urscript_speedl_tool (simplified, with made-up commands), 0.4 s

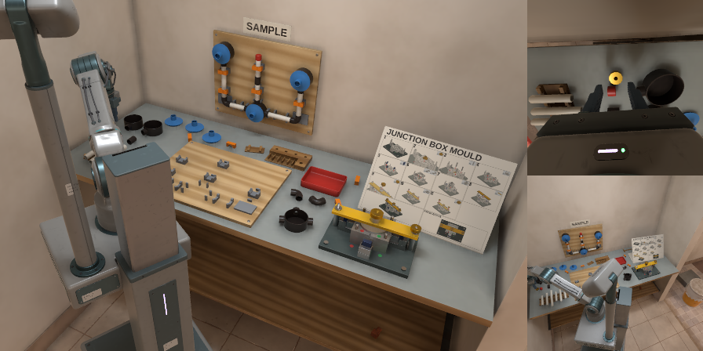R -602 949 1675, 1 100 0, 38 0 93, 45. Base. Camera 1868, 2 58 81, 100 -4 0

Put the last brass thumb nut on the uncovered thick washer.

speedl(in_tool([0.011, 0.002, 0.006, 0.00, -0.01, 0.07]), a=5)
rq_move(150)
set_base([0.000, 0.000, 0.000])
